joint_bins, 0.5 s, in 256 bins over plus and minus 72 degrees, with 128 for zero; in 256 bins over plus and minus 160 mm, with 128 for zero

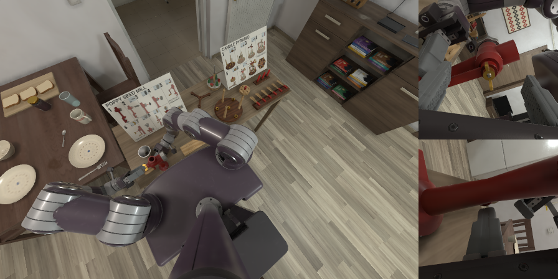R joints -22 101 11 56 -94 -79 108, 327 157 60, -40 90 -20, 1 22 98, 0. L joints 45 76 44 56 -135 -93 -118, 294 199 148, 0 -100 1, -52 1 85, 94. Torso joints 842. Base. Camera -11 -29 911, 30 -20 -93, -56 -83 0

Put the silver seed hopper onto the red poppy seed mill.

143 126 127 128 113 124 131 0 144 124 131 133 139 136 135 255 128 128 128 128
